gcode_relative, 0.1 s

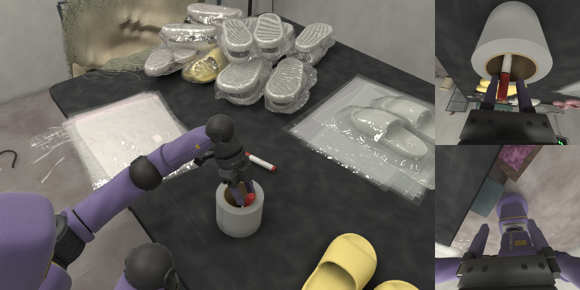R 394 15 135, 0 0 -100, 0 -100 0, 68. L 508 315 111, 35 -21 -91, 52 86 0, 32. Camera 518 -190 744, -11 72 -69, 99 13 -1

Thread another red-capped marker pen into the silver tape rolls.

G4 P0
